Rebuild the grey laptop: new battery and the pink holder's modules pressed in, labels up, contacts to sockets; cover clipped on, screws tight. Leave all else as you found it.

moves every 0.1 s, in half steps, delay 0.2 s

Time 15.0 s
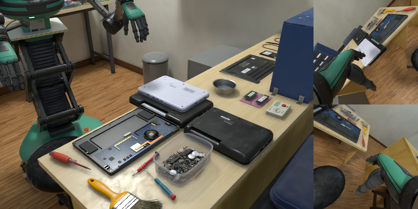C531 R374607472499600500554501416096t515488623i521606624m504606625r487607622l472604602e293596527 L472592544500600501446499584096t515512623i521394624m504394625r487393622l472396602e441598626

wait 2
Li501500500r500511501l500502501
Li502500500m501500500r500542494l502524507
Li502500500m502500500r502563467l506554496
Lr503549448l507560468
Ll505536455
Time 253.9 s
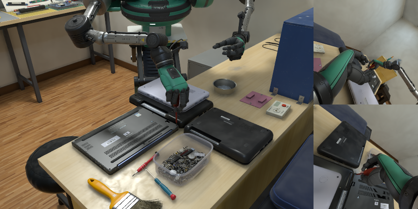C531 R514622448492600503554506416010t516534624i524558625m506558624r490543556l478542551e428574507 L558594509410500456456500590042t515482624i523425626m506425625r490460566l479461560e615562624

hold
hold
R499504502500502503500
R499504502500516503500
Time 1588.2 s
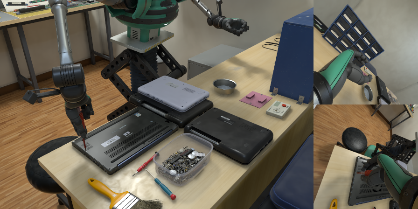C531 R441623416519597486462521590010t515532624i524558625m506556625r490543556l478542551e433523467 L590595575479500402402500521042t515482624i523425626m506425625r490460566l479461560e535562691

R500510500501500498500
hold
hold
R500510500500510500500t504521492i498490496
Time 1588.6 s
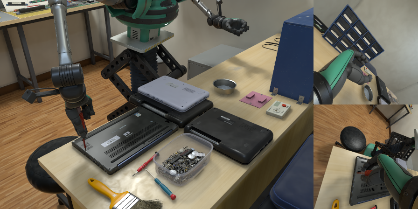C531 R441623416519597485465521591010t515532624i524558625m506556625r490543556l478542551e433523467 L590595575479500402402500521042t515482624i523425626m506425625r490460566l479461560e535562691

R500510500500522500500
R501510498502526501500
R501510498503524500500
R500512500501516498500
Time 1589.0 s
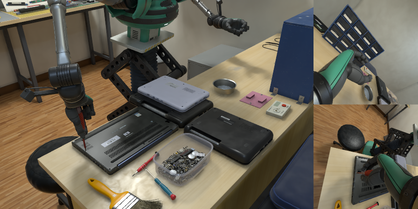C531 R441623416517597483474521594009t516533624i524558625m506556625r490543556l478542551e433523467 L590595575479500402402500521042t515482624i523425626m506425625r490460566l479461560e535562691

hold
hold
R500510500502500501500
hold
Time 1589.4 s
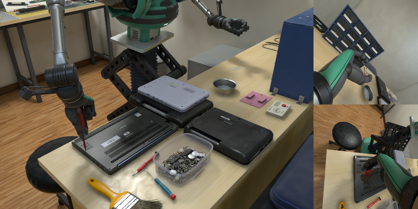C531 R441623416516597482483521596009t516533624i524558625m506556625r490543556l478542551e432523467 L590595575479500402402500521042t515482624i523425626m506425625r490460566l479461560e535562691

hold
R500510500500510500500
R500512500500522500500
R502512501501526498500
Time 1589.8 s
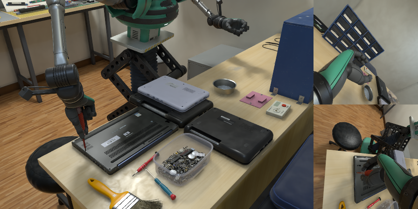C531 R441623416515597482484521596009t516533624i524558625m506556625r490543556l478542551e432523467 L590595575479500402402500521042t515482624i523425626m506425625r490460566l479461560e535562691

R502512501503524500500
R501512498502516501500
hold
hold
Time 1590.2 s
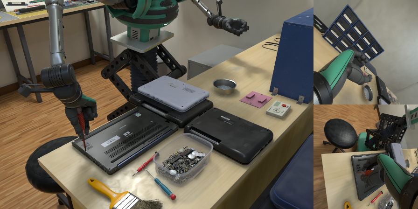C531 R442624416512597479500521598009t516533624i524558625m506556625r490543556l478542551e432523467 L590595575479500402402500521042t515482624i523425626m506425625r490460566l479461560e535562691

R500510500501510498500t502521493i498489496
R500510500501522498500
R500510500501526498500
R502510501502524501500
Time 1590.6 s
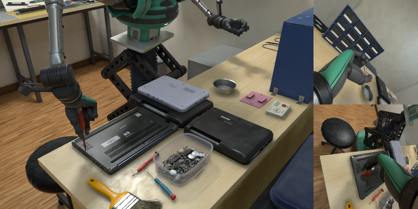C531 R442624416511597479506521598009t516533624i524558625m506556625r490543556l478542551e432523467 L590595575479500402402500521042t515482624i523425626m506425625r490460566l479461560e535562691

R502510501502516501500
R500510500
hold
hold
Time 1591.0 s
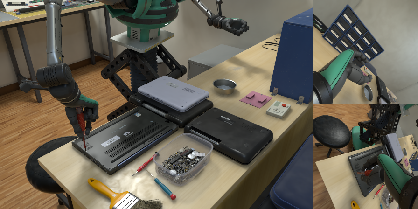C531 R442624416507597477520521596009t516532624i524558625m506556625r490543556l478542551e432522468 L590595575479500402402500521042t515482624i523425626m506425625r490460566l479461560e535562691

R500510500501510498500
R501512498501522498500
R501512498502526501500
R502512501502524501500
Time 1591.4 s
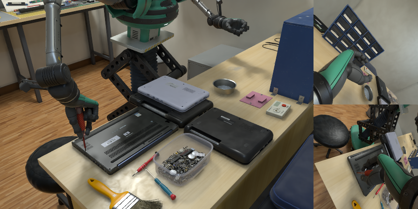C531 R442624416506597477525521595009t516533624i524558625m506556625r490543556l478542551e431522468 L590595575479500402402500521042t515482624i523425626m506425625r490460566l479461560e535562691

R500512500501516498500
hold
R500512500
hold
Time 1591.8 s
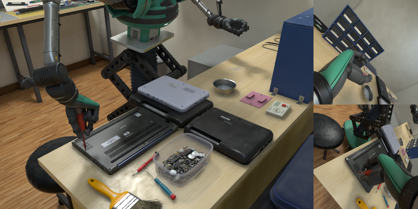C531 R442624416503597476538521590009t516533624i524558625m506556625r490543556l478542551e431521468 L590595575479500402402500521042t515482624i523425626m506425625r490460566l479461560e535562691

R500510500
R500502500t502520493i498490497m500496498
R500492500t502519494i498491497
R500486500t502518494
R500482500
hold
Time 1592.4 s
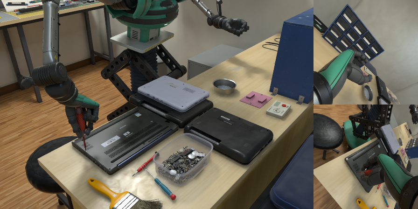C531 R442623416503597477538520590010t516533624i524558626m506557625r490543556l478542551e431521469 L590594574478500402402500522042t515482624i523425626m506425625r490460566l479461560e535562691

R502494501
hold
hold
R498508499t502519493i498490496m500495498
R500516497t502520493i497489496m500494498
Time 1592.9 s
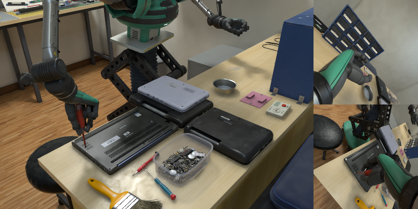C531 R442621416503597477538520590010t516533624i524558626m506557625r490543556l478542551e431519469 L590594575479500402402500521042t515482624i523425626m506425625r490460566l479461560e535562691

R500516497t502521492m500494497
R498508499
R500502500
hold
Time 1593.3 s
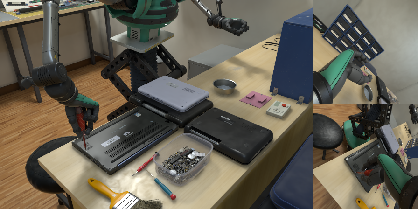C531 R442623416503597477538520590010t516533624i524559626m506557625r490543556l478542551e431521468 L590594575479500402402500521042t515482624i523425626m506425625r490460566l479461560e535562691

hold
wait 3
R500502503
hold
hold
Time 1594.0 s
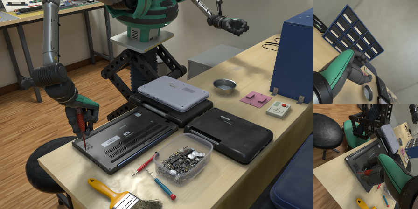C531 R442623416503597477538520590010t516533624i524559626m507557625r490543556l478542551e431521468 L590594575479500402402500521042t515482624i523425626m506425625r490460566l479461560e535562691

hold
R500502500500512500500
R500502500502524501500
R500504500502528501500
R500504500500526500500
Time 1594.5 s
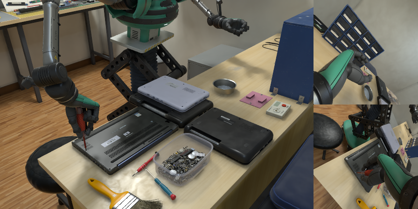C531 R442623416503597476541520589010t516533624i523559625m507557625r490543556l478542551e431521469 L590595575479500402402500521042t515482624i523425626m506425625r490460566l479461560e535562691

R500504500500518500500
hold
hold
R500504500500512500500
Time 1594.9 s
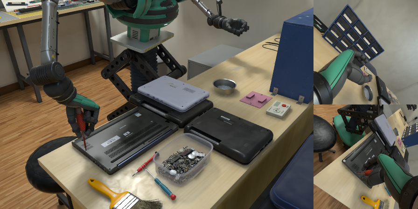C531 R442623416498597476556521581010t515533624i523559625m507557625r490543556l478542551e431520469 L590595575479500402402500521042t515482624i523425626m506425625r490460566l479461560e535562691

R500506500500524500500
R500508500500528500500
R498508499502526501500
R500508497502518501500
